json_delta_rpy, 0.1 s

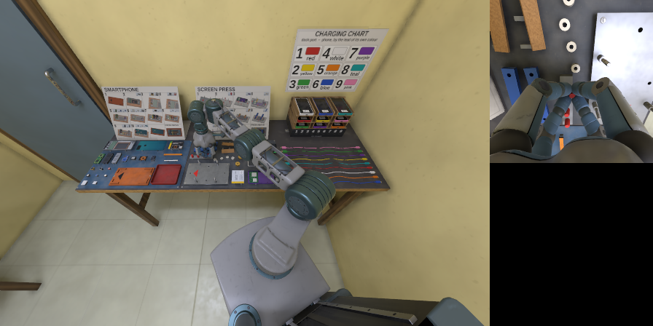R 616 46 51, 0 0 -100, -32 95 0, 7, tips 0 -12 158, 13 0 158, 0 14 158, -13 0 157. Base. Head -27 52. Camera 8 130 712, 55 -28 -79, -45 -89 0

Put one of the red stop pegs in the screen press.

{"arm": {"position": {"x": -14.4, "y": 7.0, "z": -1.4}, "grip": 0.00}}
